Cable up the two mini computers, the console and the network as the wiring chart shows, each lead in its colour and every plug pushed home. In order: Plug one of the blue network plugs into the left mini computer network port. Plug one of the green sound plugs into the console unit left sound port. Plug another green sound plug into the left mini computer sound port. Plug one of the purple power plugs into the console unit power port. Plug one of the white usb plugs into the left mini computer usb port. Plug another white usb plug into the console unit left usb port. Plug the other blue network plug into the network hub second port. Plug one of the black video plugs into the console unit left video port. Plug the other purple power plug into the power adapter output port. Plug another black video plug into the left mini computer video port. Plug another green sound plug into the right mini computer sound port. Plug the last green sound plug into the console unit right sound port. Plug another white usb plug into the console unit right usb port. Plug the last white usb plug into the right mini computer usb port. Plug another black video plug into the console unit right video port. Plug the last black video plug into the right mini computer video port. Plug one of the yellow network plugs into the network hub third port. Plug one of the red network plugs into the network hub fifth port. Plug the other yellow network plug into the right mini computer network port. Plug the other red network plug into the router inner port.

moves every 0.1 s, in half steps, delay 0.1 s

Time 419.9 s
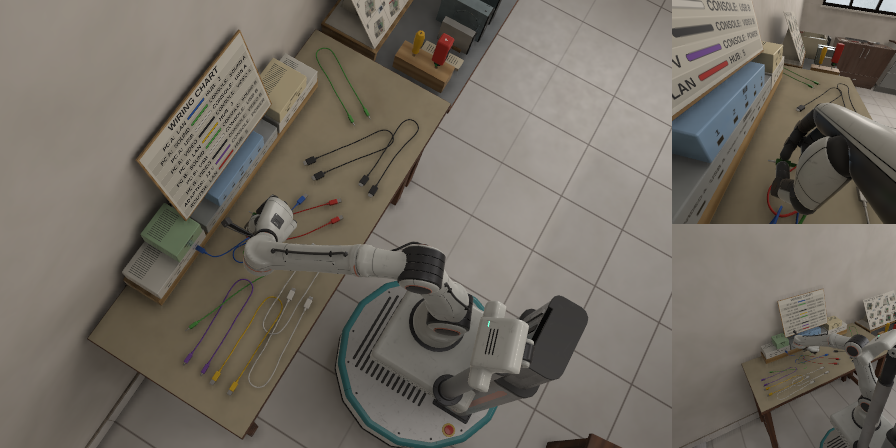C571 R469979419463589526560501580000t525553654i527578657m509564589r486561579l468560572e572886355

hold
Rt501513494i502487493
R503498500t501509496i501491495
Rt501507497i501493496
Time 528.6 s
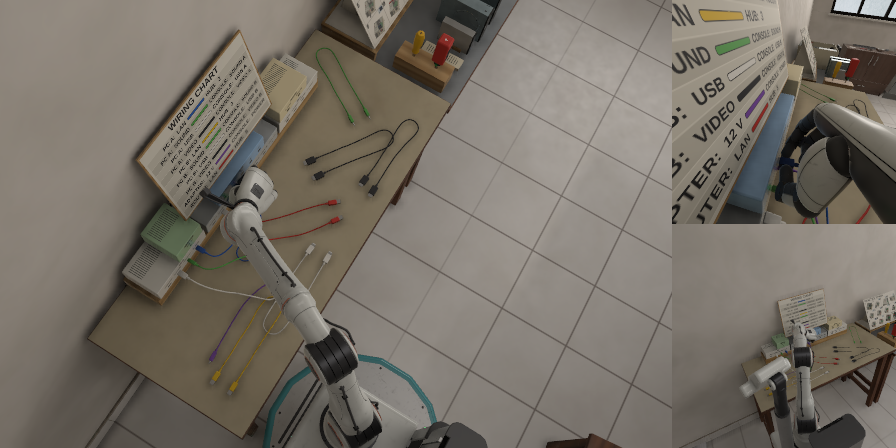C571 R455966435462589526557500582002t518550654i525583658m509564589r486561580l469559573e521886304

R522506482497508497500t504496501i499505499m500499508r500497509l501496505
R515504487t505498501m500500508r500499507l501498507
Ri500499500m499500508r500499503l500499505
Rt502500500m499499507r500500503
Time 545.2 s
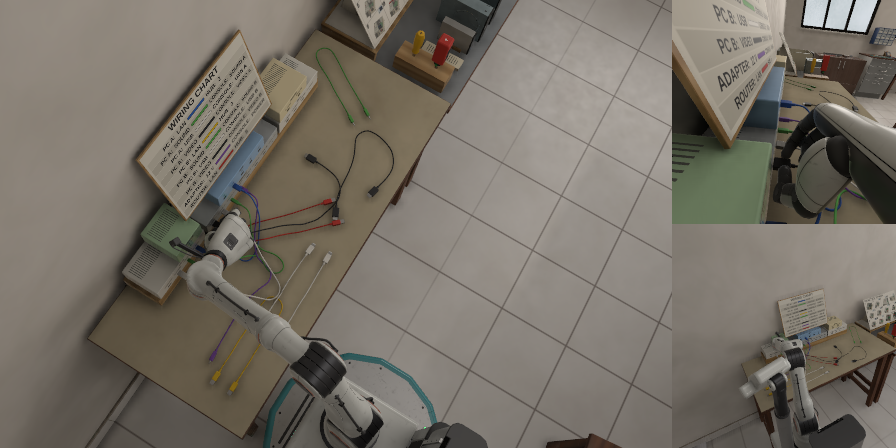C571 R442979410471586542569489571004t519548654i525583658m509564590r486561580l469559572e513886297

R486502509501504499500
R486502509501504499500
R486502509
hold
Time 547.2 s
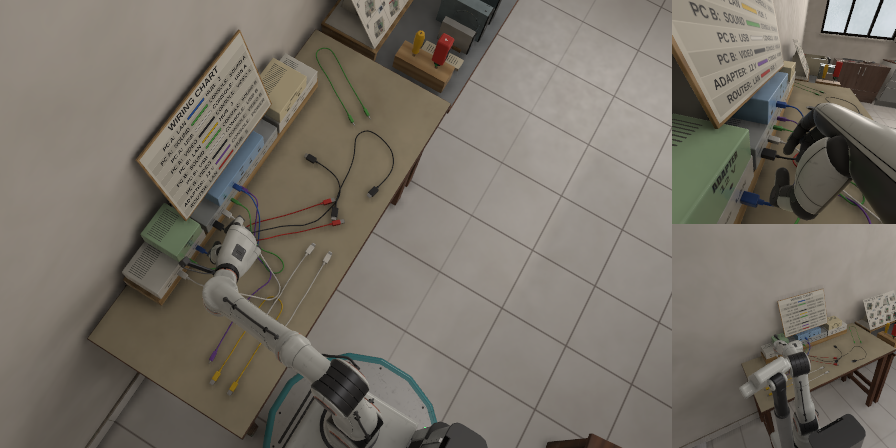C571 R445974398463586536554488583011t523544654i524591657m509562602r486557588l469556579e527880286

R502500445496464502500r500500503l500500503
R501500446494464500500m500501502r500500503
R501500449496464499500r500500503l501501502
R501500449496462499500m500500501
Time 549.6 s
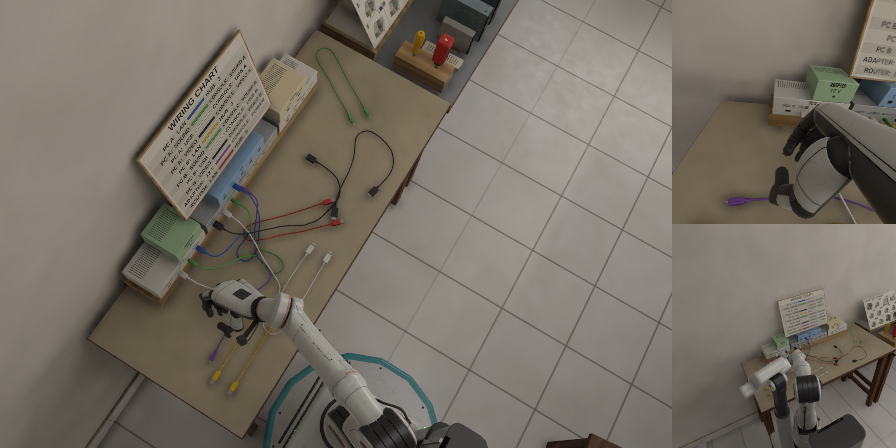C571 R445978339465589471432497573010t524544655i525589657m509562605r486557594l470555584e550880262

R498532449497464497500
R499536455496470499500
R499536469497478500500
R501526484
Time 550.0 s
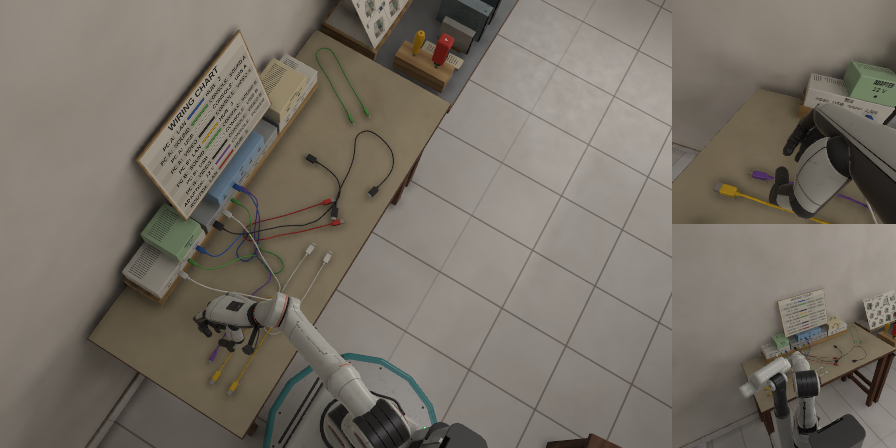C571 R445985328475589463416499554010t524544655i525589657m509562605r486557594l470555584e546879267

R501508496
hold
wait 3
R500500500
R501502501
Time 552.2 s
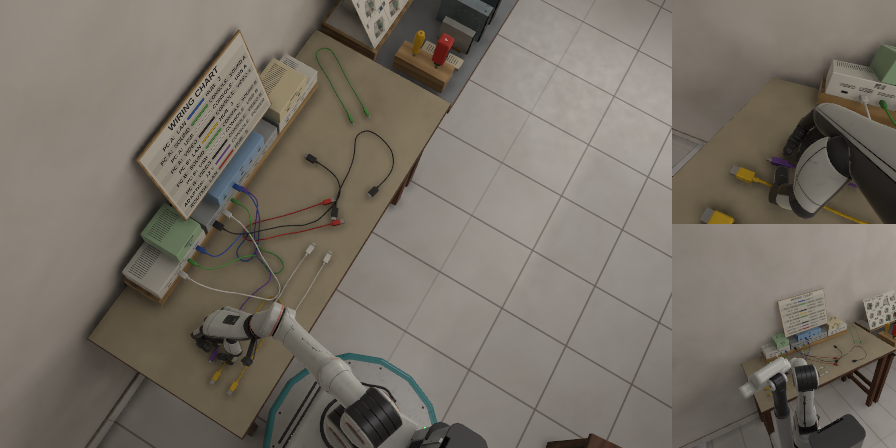C571 R443996320478589460413500549009t524545654i525589656m509562605r486557594l470555584e543879272

R500506500i501495500
Rt499503500i500495500
Ri500495500
Rt499503500i500495500
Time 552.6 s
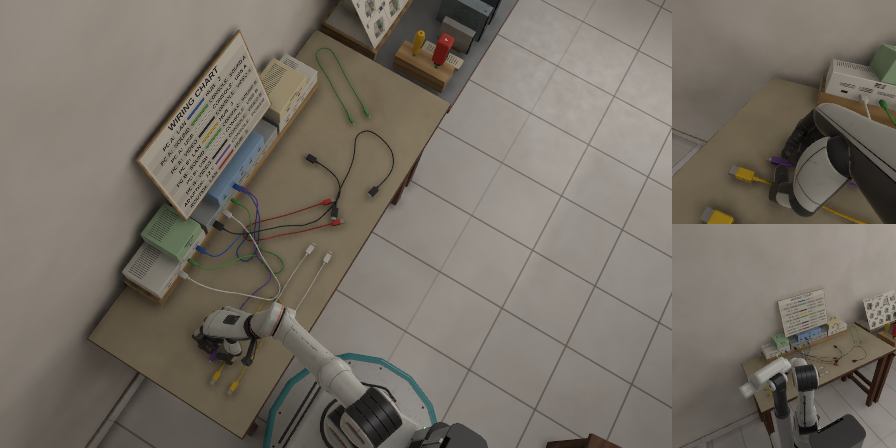C571 R443996320478589460413501549003t525547654i526582656m509562605r486557594l470555584e542879272

Rt499504500i500495500
Ri500495500
Rt499500500i500499500
Rt500504499i501496498m500500498r500500498l500500499
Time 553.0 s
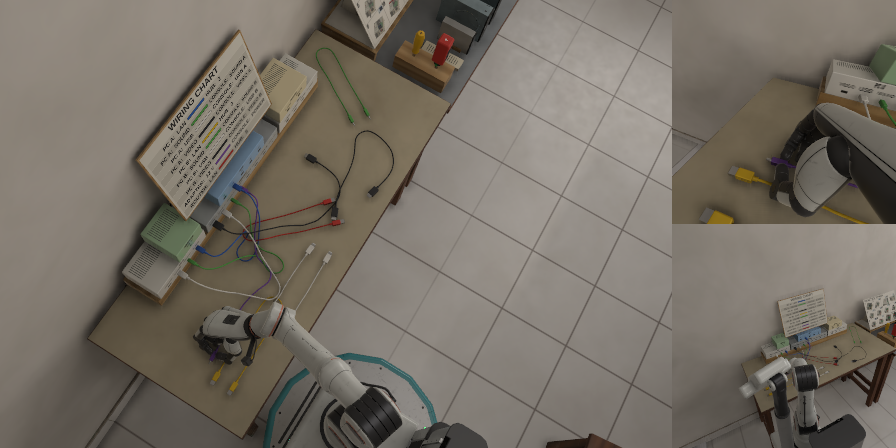C571 R443996321478589460413500549000t525549654i526578657m509561605r486557594l470555584e542879272

Rt500508497i502493496m500500495r500500496l500500496
R501504499t500510497i502491496r500500496l501500496
Ri501492496m500500495r500500496l501501496
R500502500m500500496r500500496l501501496
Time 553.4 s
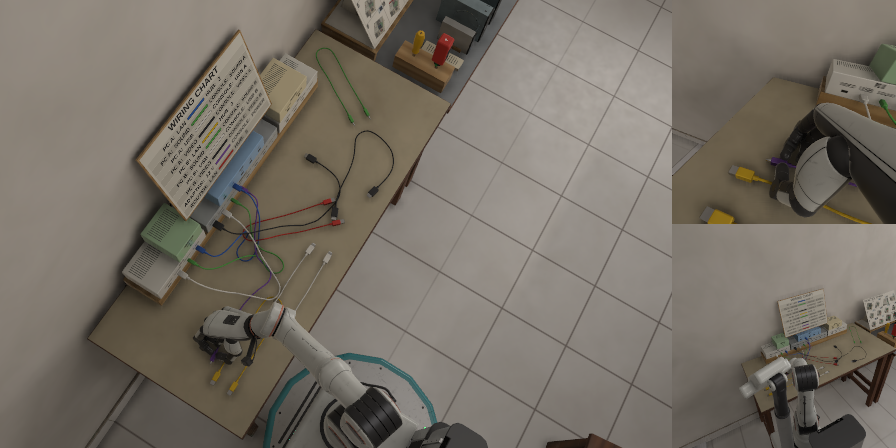C571 R443997320478589460413501549000t526550654i527577656m509562600r486557590l470556581e542879272

R500500500m500500496r500501496
Rm500500496r500501496l500501497
Rt500509497m500500496r500501496l500501497
Rm500500496r500501496l500501497
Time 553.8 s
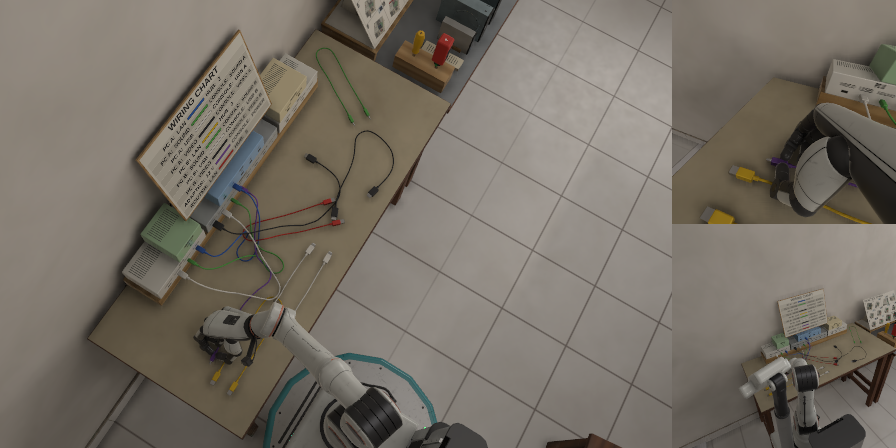C571 R443996320478589460413501549000t525550654i526577656m509562595r486558585l470557576e543879272

Rm500501496r499501496l500501497
hold
Rm500502498r499502498l500501499
R500490503t501513494i503488493
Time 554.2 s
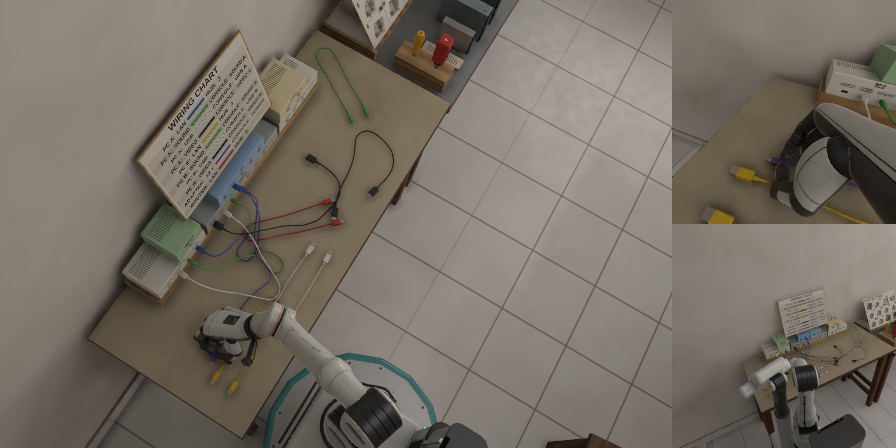C571 R443996320478589460413501549000t525550654i526577656m509563590r486559580l469558573e543879272

R500470506500504500500t501515494i503486492r500502499
R503450514500514500500t501513495i502487493m500500499
R505442527500526500500t501511496i501489494
R507444537500532500500t501512495i501487493
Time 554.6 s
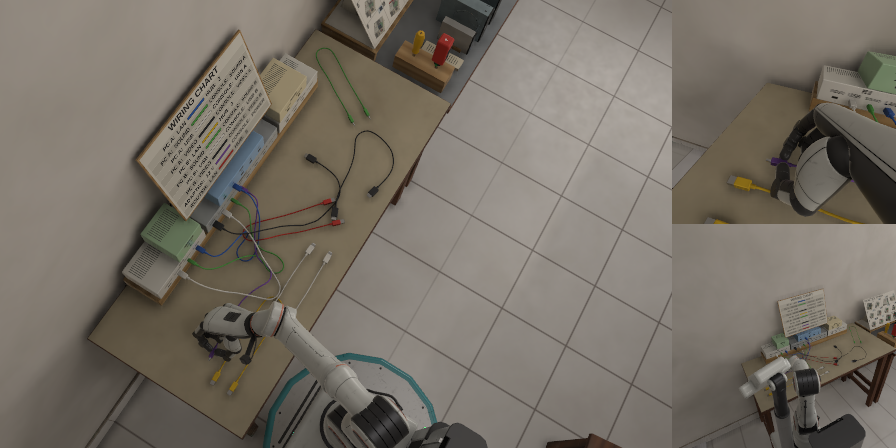C571 R444989323475589462417500556000t525551654i527577657m509564589r486561580l469559572e546879268

R507450539500534500500t502514494i502486492
R506458541501536499500i502485491
R506466541501536499500
R506472541501538499500
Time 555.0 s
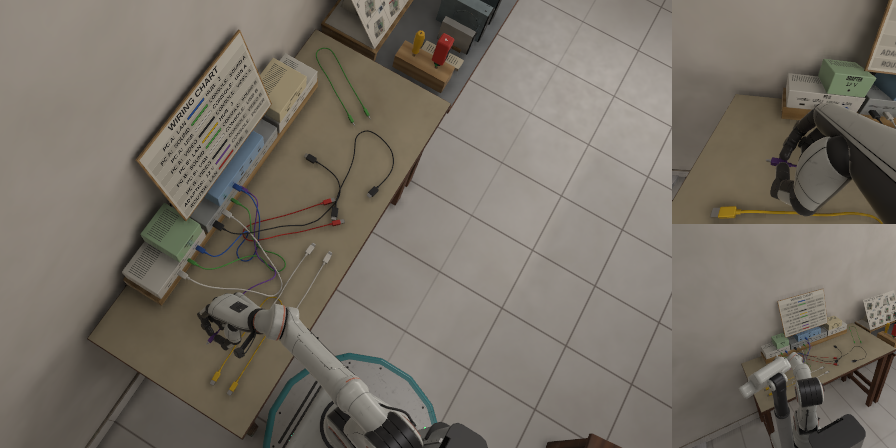C571 R444979332466589470434500576000t524551654i526577657m509564589r486561580l469559572e553881260

R507476539501538499500
R507482539501534499500
R505488538501532499500
R505494535501530499500
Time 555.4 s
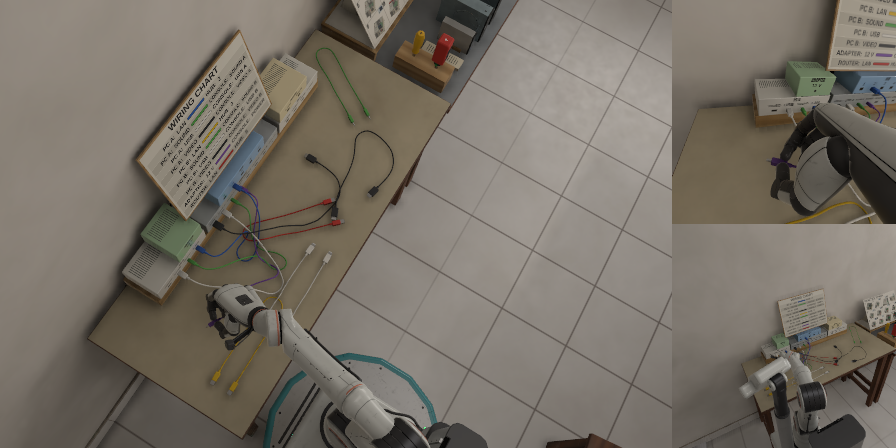C571 R445974341459589480457501590000t525551654i526577657m509564589r486561580l469559572e557882257

R504494534501530499500
R504494534501530499500
R504494534501530499500
R507492537501532499500
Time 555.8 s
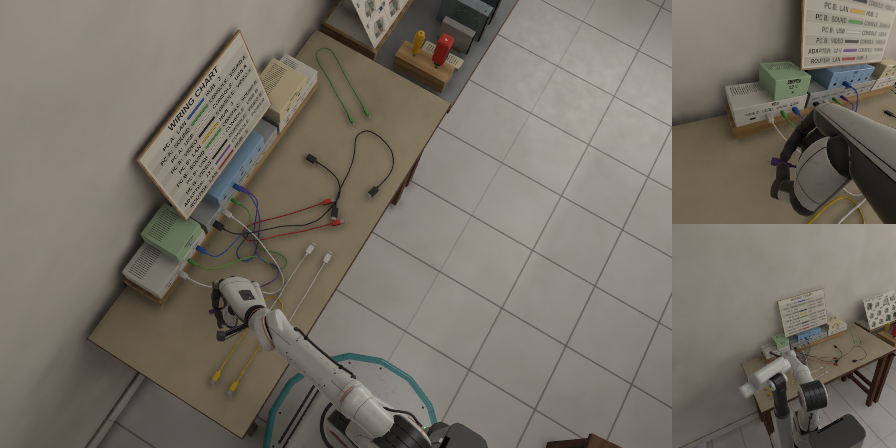C571 R446973348456589489478501598000t525551654i526577657m509564589r486561580l469559572e558882258

R505492538501534499500
R506492541501536499500
R504490542501538499500
R504488542501538499500
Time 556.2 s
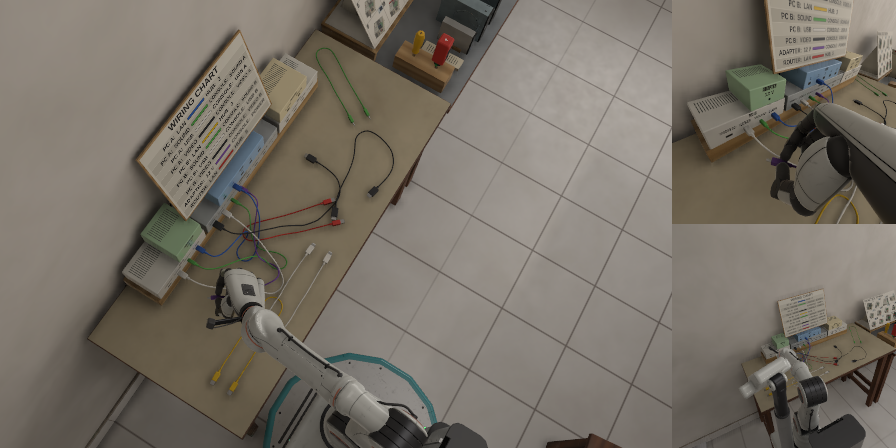C571 R447971357454589501503501600000t525551654i526577657m509564589r486561580l469559572e556881262

R504488542501538499500
R506486541501538499500
R504484539501538499500t501515493
R503482541501536499500
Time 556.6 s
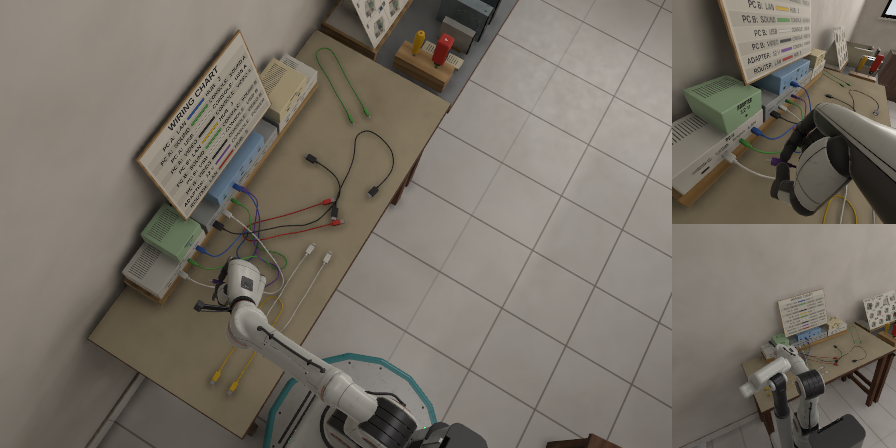C571 R448968367456589514531501595000t525551654i526577657m509564589r486561580l469559572e550879267

R499484542501536499500
R492488547501536499500
R480496544500530497500
R467508541499518499500
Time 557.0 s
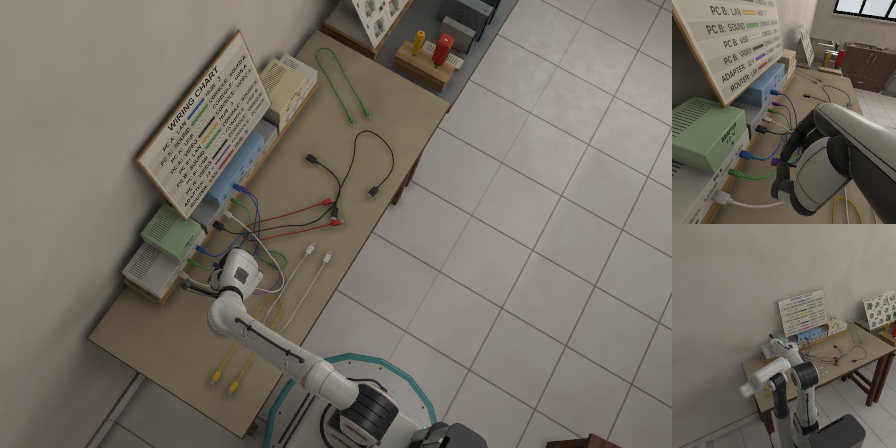C571 R447964377462589525555500584000t524551654i526577657m509564589r486561580l469559572e540878274

R473512526500508500500
R488506510
hold
Rt501510496i502489494
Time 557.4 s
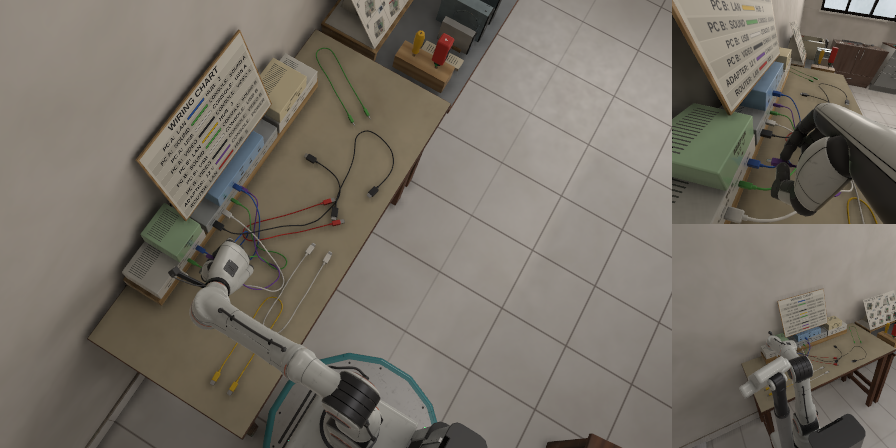C571 R442966382464589527560500580000t524551654i526577657m509564589r486561580l469559572e531879281

Rt500506497i501493496r500501499l500501499
R496498504501500501500
R486496509
R479496513501502501500
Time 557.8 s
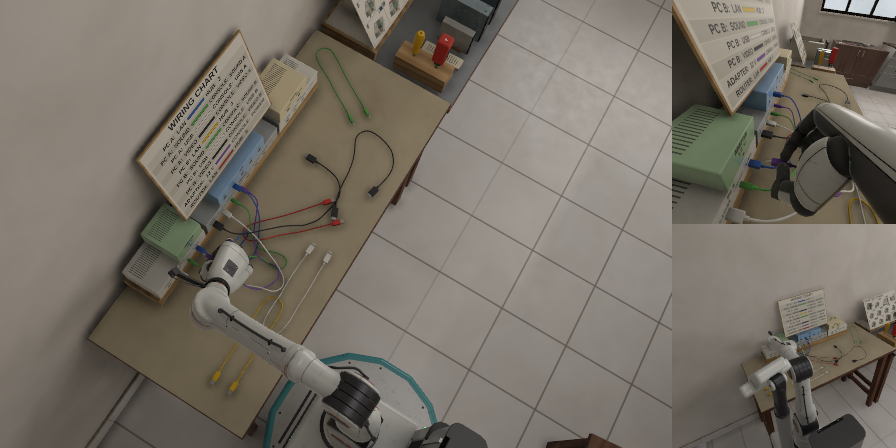C571 R441966382463589527560500580000t524550654i526577657m509564589r486561579l468560572e531879281

R475498515
R475498515501502501500
R479498513t501508496i502491495l501499501
R486498509t501508497i502492496
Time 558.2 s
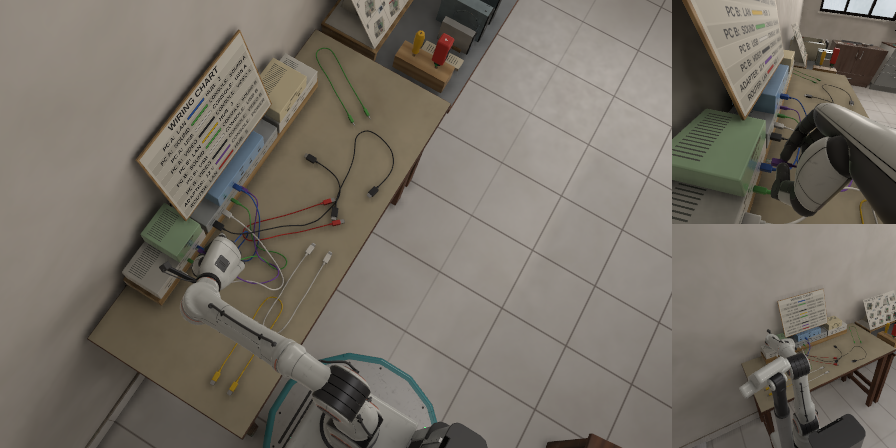C571 R435965386463589528561500579000t524550654i526577657m509564589r486561579l468560572e526880284

R492496506t500507497i501493496
R496498502i501493496
hold
hold
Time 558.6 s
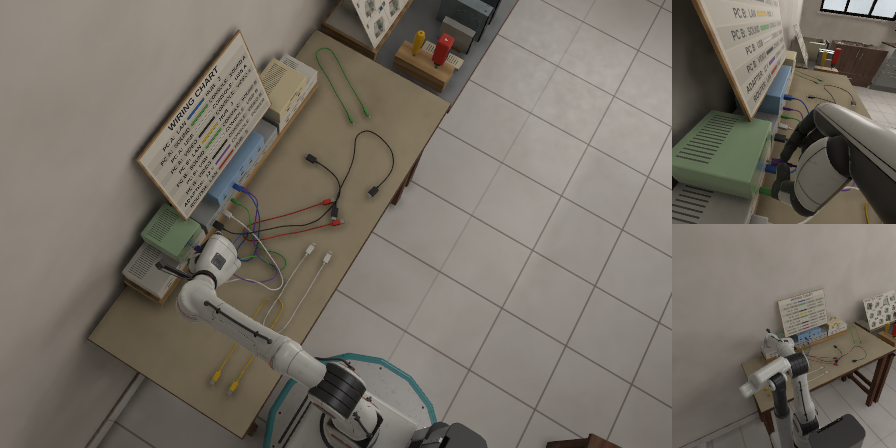C571 R433965387463588529561500579000t524551654i526577657m509564589r486561579l469559572e524881285

hold
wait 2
R501498501500504500500
R501498501500510500500
R500498500
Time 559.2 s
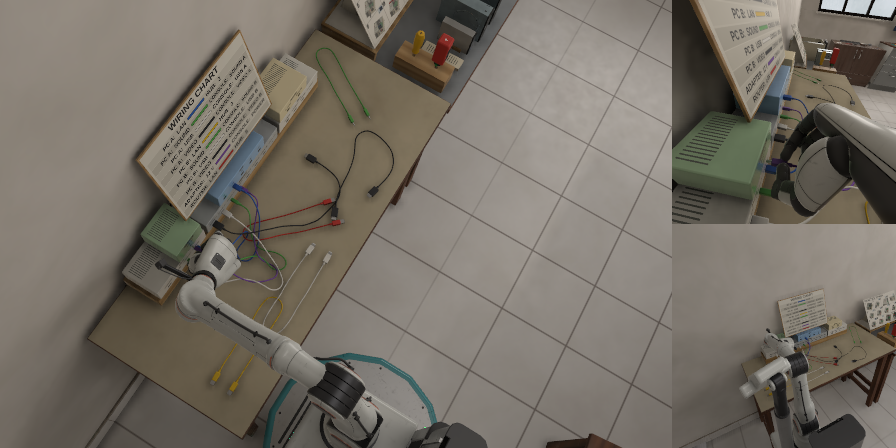C571 R433965387464588530563500578000t524551654i526577657m509564589r486561579l469559572e523881286

R500500500
R499500501
R496498504
R494498503
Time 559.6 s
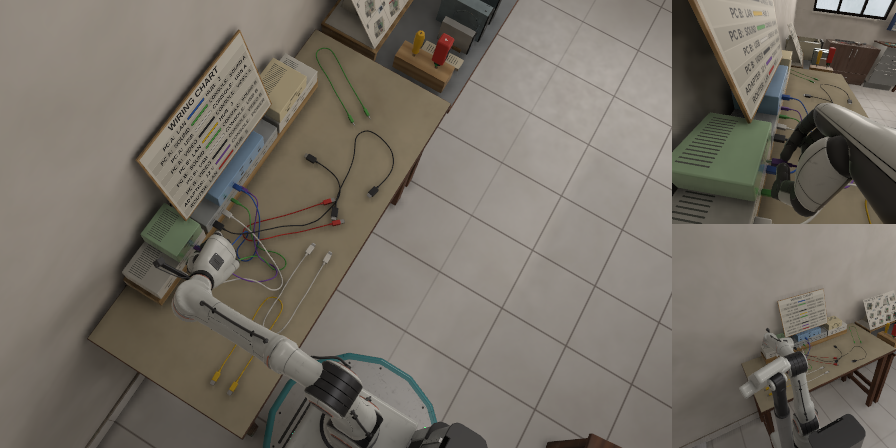C571 R433965387464588530564500577000t524551654i526577657m509564589r486561579l469559572e522881286

R494498503
Ri501492495
Rt502509497i502490495
Rt502510496i502489494
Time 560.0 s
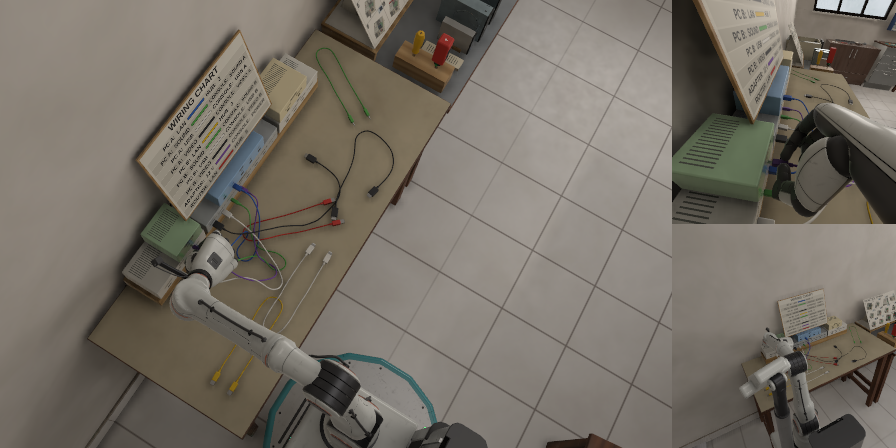C571 R432965388464588530564500576000t523551654i526577657m509564589r486561579l469559572e521882287

Rt503512495i503488493
Rt503513494i503486492
Rt503515494i503485491
Rt503517492i502483489m500500501r499500500
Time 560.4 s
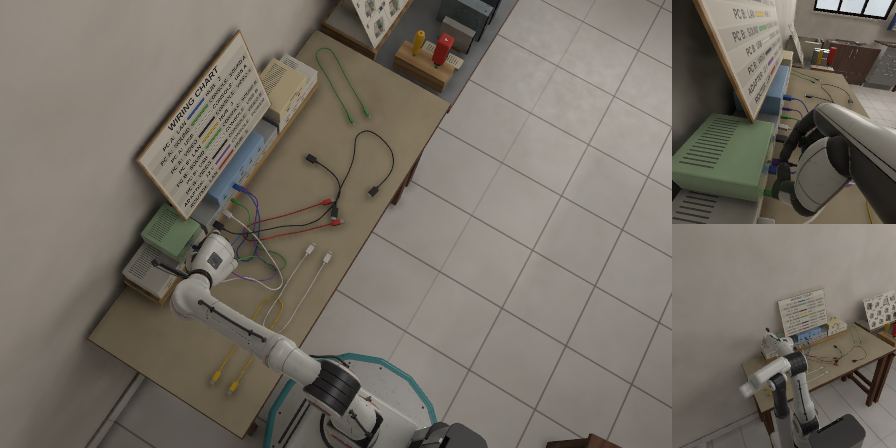C571 R432965388464588530564500577000t523551654i528577657m509564589r486561579l469559572e521881287

R493500504502502504500t504525486i503476483
R489500506503502506500t505526486i501475483
R490502507504506504500t506527485
R490504507504508504500i505473482
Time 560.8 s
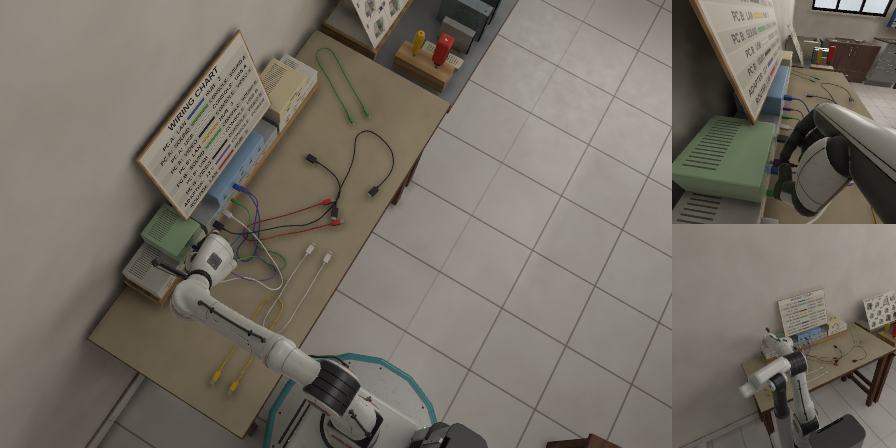C571 R431965388462587532565500576000t521552654i527577657m509564590r485561579l469559572e521882287

R490504507502508504500i505473481m500500499
R489504509502508504500
R489502509501508501500
R489502509500506500500
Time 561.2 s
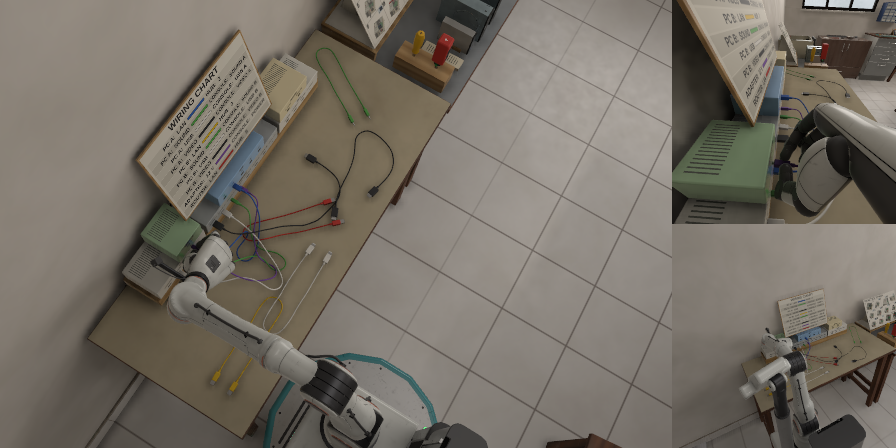C571 R430965388462585536570501571000t519552653i527577657m509564589r485561579l469559572e519882288

R488502510499506499500
R490502510499506499500
R492502509500504500500
R490504510500504500500
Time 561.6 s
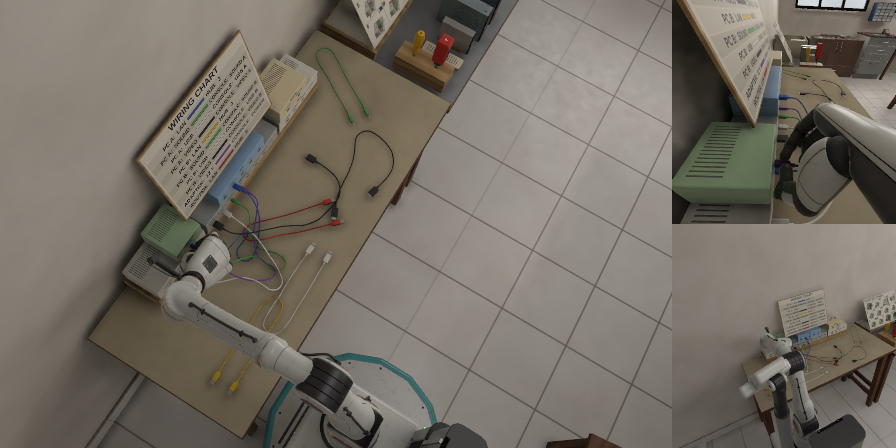C571 R429965389463585537573501568000t519552653i527577657m509564589r485561579l469559572e517883289

hold
R490504510
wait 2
R500502503t505514494i502485492
R499504504t500499500i500499500l500500501
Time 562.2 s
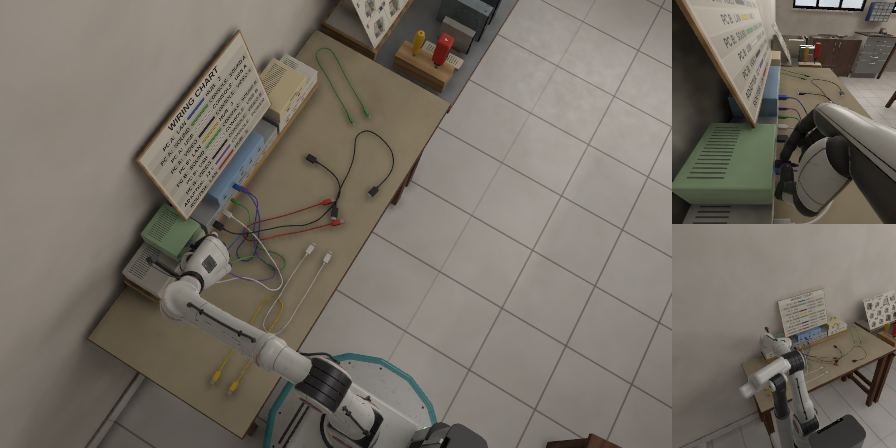C571 R429965389464585538574501568000t518552653i527577657m509564589r485561579l469559572e516883289

Ri501501500l500500501
Rt500498500i500502500l501500500
R501502499t500498500i500502500l501500500
R510496493t500497500i500503500
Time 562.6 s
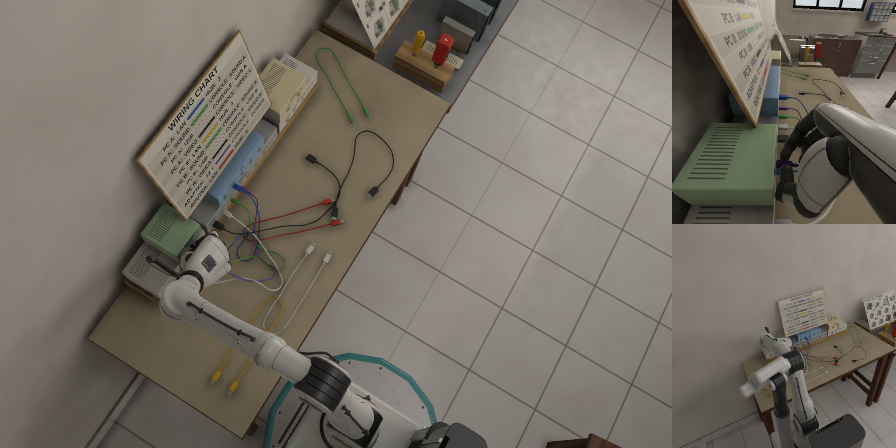C571 R429966390464585538574501568000t518550653i526579658m509564589r485561580l468559573e516883289

R525478485t503494501i499509499m500499506r501497504l501498503
R542462476499500499500t505497501m500499508r500498504l500499505
R562462463497500497500t505500501i499504499m500499508r500498509l501498507
R579472454496500496500t503500501i499501500m499500509r500500506l501499504
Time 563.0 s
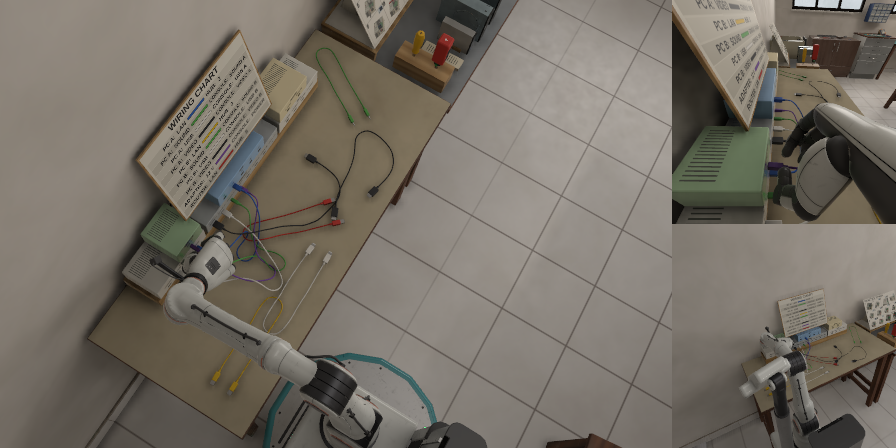C571 R433962387464585538574501567008t520545654i525587657m509563594r486559583l469558576e521881286

R586484449494500495500t502495500i499505499m499500508r500500503l501500502
R583490452494502492500t501494500i499505500m500499505r500500503l501500502
R571494460494502492500m500500503
R551496469r500500503l500500502
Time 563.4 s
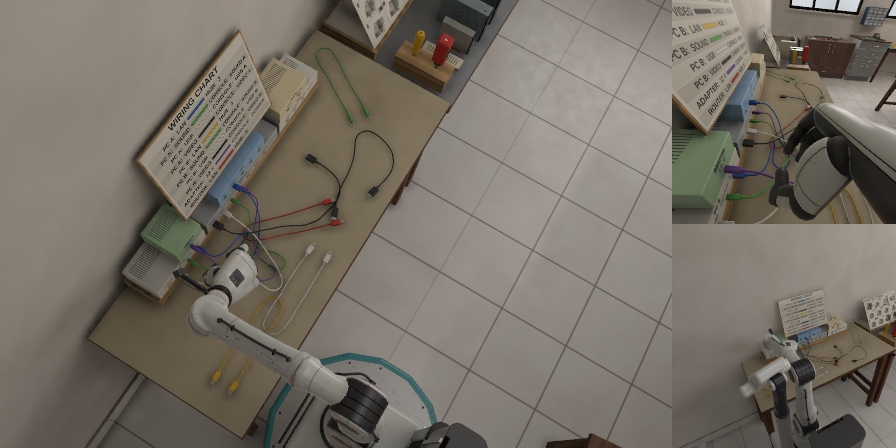C571 R451958376467588535574500567014t524542654i524592656m509562604r486558589l469557580e537879277

R528498482497500497500r500500502l500500502
R510500495r500499502
R501502501l501499501
Rr500499501l501499501
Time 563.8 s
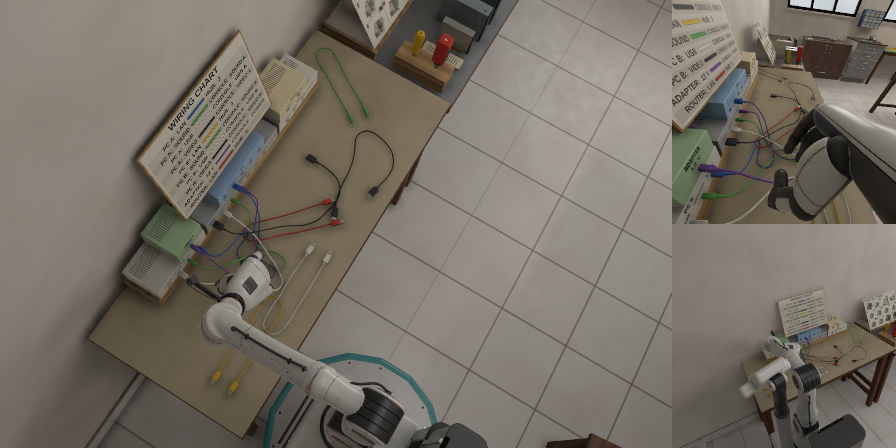C571 R458957372469589534574500568016t524540655i524593657m509562605r486558593l469557583e543879273

Rl501499501
B498494500
B495482500
B492469500
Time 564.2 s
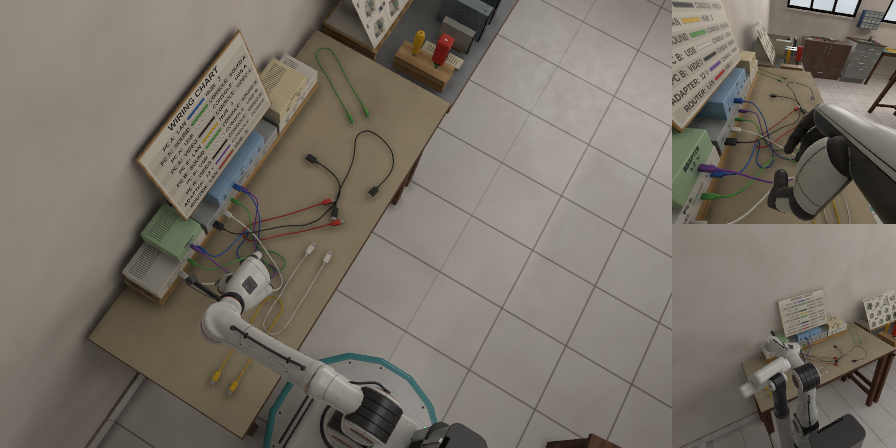C571 R458957372469589534574500567016t524540655i524593657m509562605r486557594l470555584e543879274

B489459500
B486451500
B484444500
B483440501
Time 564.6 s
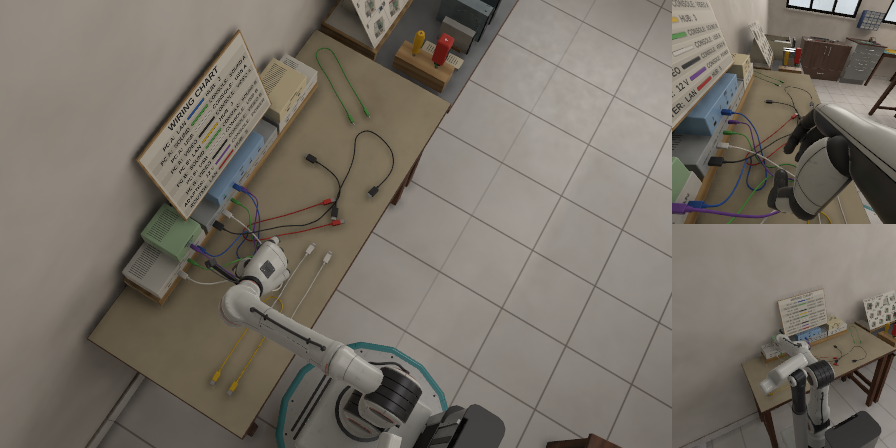C571 R471957384470589534574500567016t524540655i524593657m509562605r486557594l470555584e556879285

B484440501
B484442500
B485446500
B487453500
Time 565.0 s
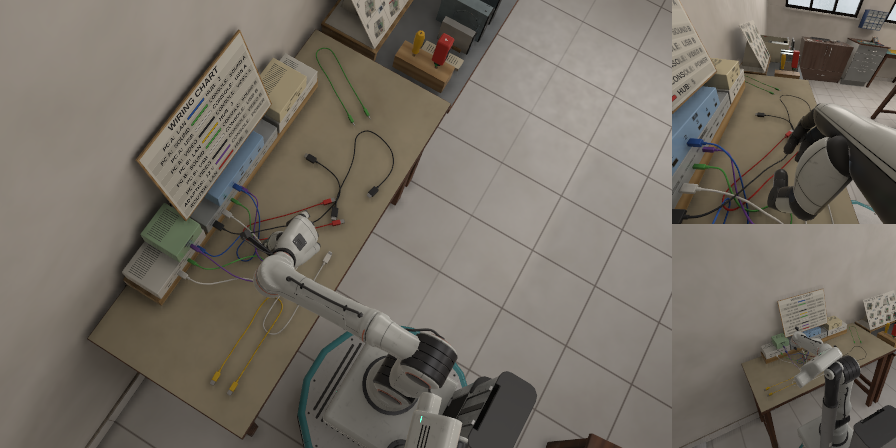C571 R491957403469589533574500567016t524540655i524593657m509562605r486557594l470555584e576879304

B490463500
B493474500
B496486500
hold
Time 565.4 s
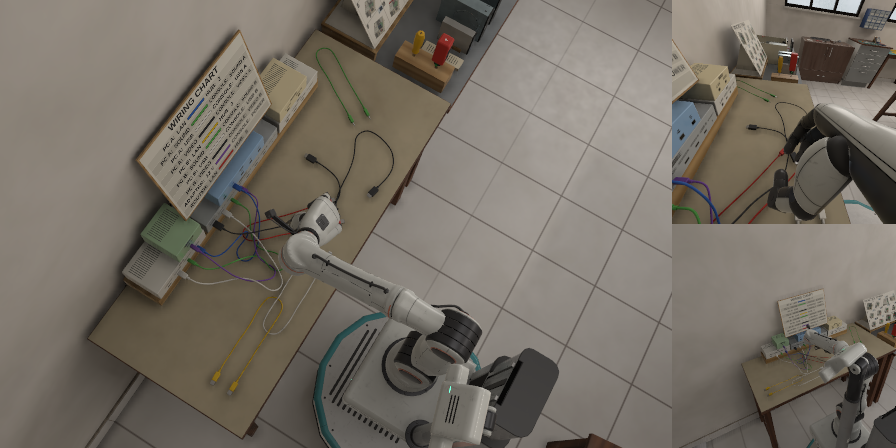C571 R504957415469589533574501568016t524540655i524593657m509562605r486557594l470555584e588879316

hold
hold
hold
R503500503500498500500
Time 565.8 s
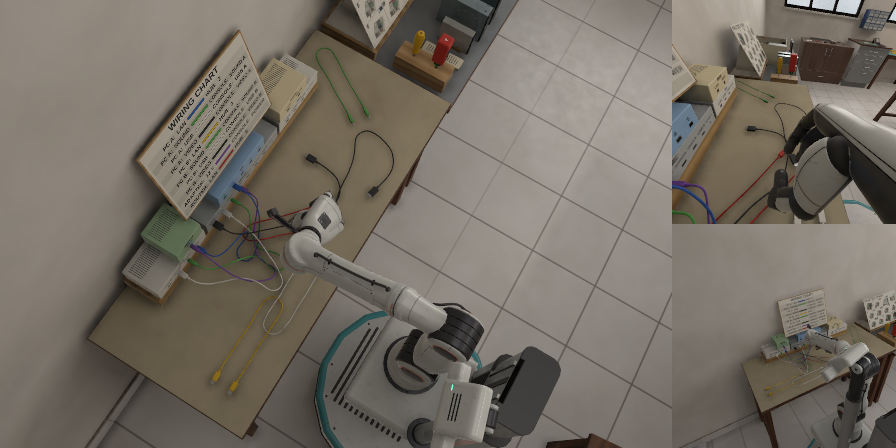C571 R504957415469589533574500567016t524540655i524593657m509562605r486557594l470555584e589879316

R512506511500486500500
R522512518500472500500
R529514522500464500500
R529514522501462501500
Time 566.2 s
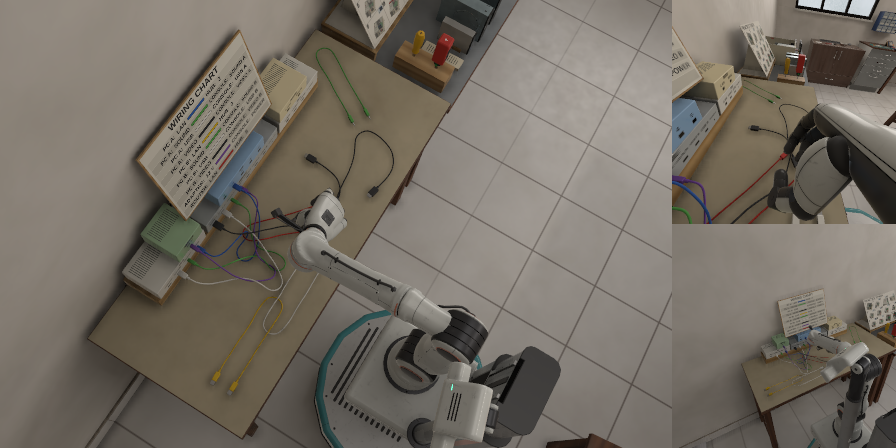C571 R506959417466589530566500575016t524540655i524593657m509562605r486557594l470555584e592879314

R528512523501464501500
R528512523500464500500
R528510523500464500500
R528508520501466501500
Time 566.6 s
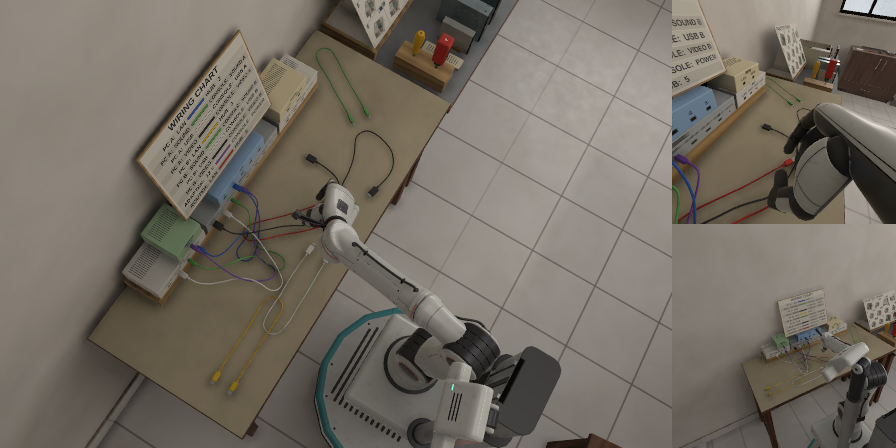C571 R511962421459590518543501590016t524540655i524593657m509562605r486557594l470555584e597880307

R525504520504468501500
R523504519503470500500
R520500519501474501500
R519500518501476501500
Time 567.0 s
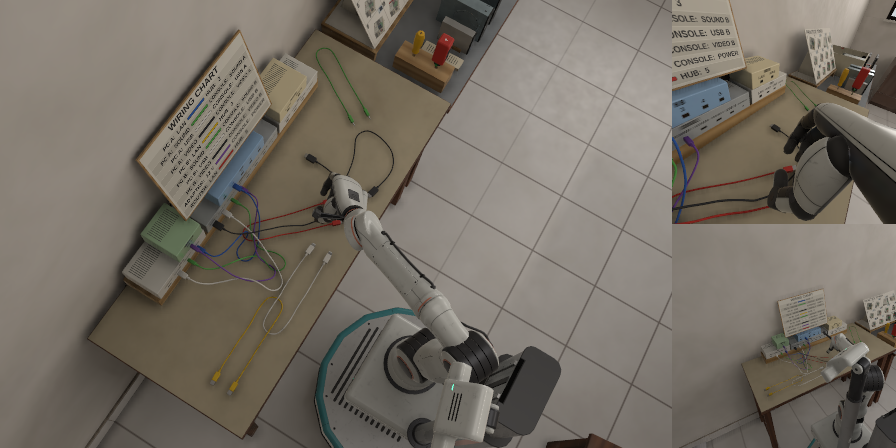C571 R516964425456589508519501598016t524540655i524593657m509562605r486557594l470555584e596880303

R518500516501478501500
R518500516501478501500
R518500516501476501500
R519500518501474501500
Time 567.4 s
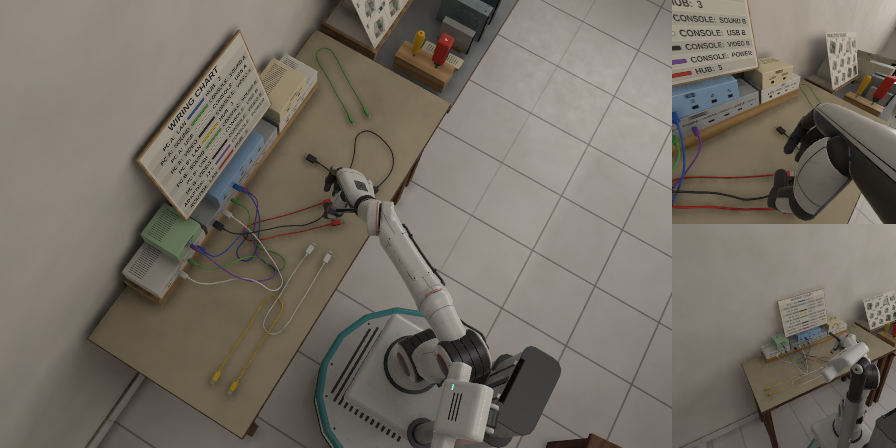C571 R519965428455589500501501600016t524540655i524593657m509562605r486557594l470555584e592880304

R519500518500474500500
R520500519501470499500
R522502521501466501500
R523502525501464501500
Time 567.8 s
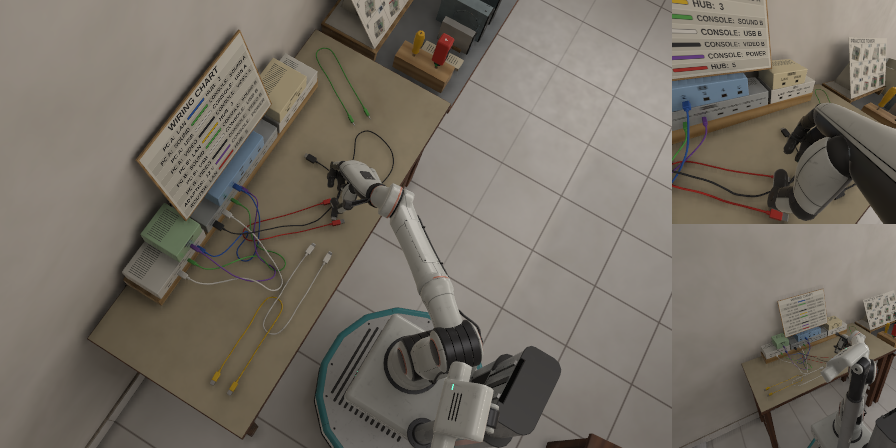C571 R524965432456589491480501598016t524540655i524593657m509562605r486557594l470555584e588879311

R523502525501464501500
R523504522500464500500
R525506523500464500500
R525510523500464500500
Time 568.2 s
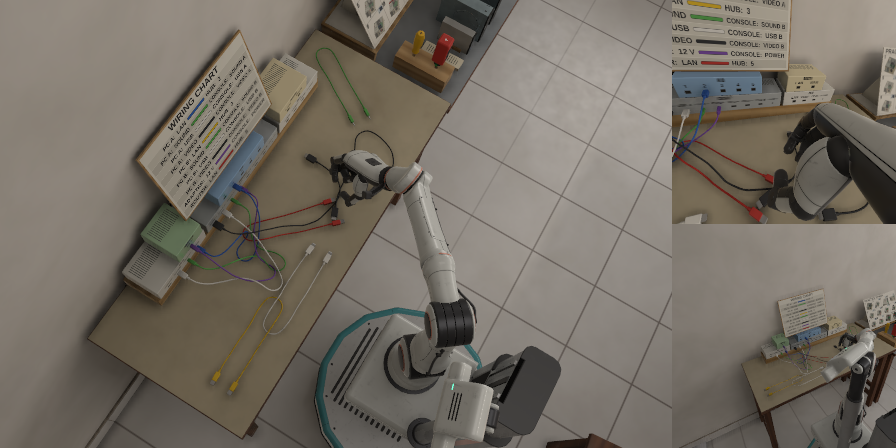C571 R529966436460589479454500589016t524540655i524593657m509562605r486557594l470555584e586879324

R523514522499466501500
R523522522499466501500
R523528522500464500500
R523534522500464500500
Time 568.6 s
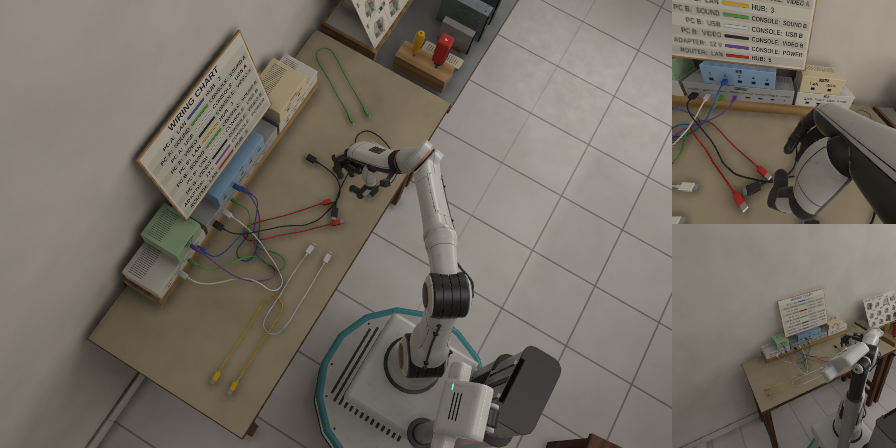C571 R534969441467589469432500573016t524540655i524593657m509562605r486557594l470555584e586881341

R521538522499466501500
R521542522499466501500
R522544521500464500500
R519544518499470499500
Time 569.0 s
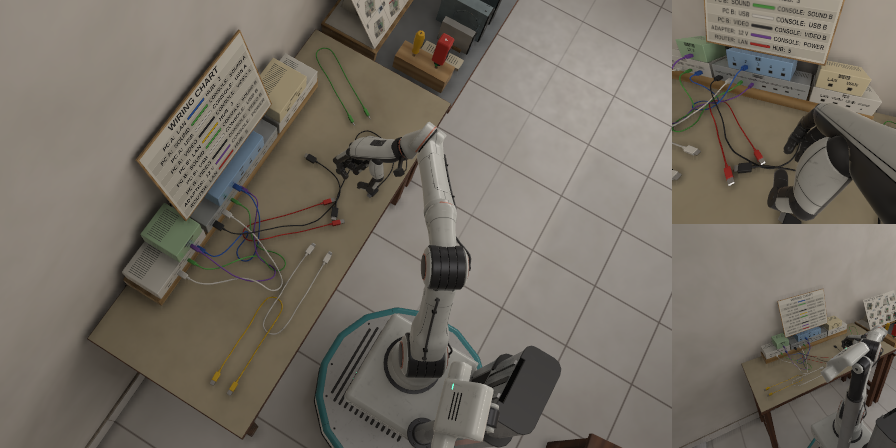C571 R540977445476589461415499552016t524540655i524593657m509562605r486557594l470555584e587888359

R515546514499476499500
R507534507500486500500
R503514500
hold
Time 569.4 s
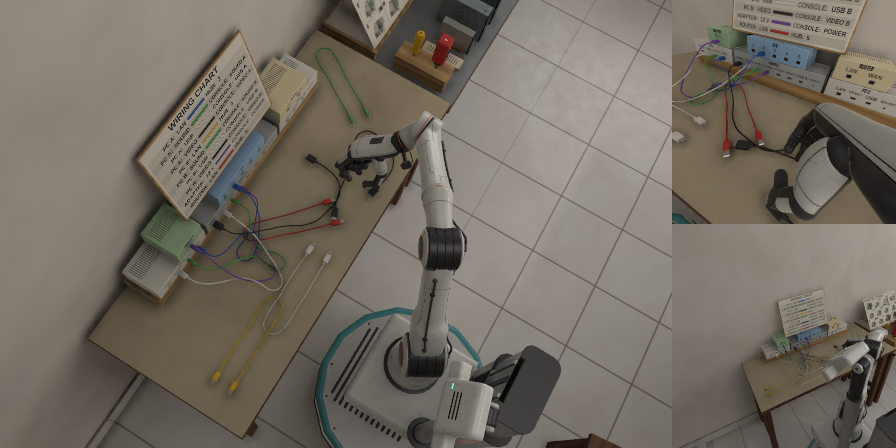C571 R543987449484589457407500536016t524540655i524593657m509562605r486557594l470555584e587896371

hold
hold
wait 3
R498498496
hold
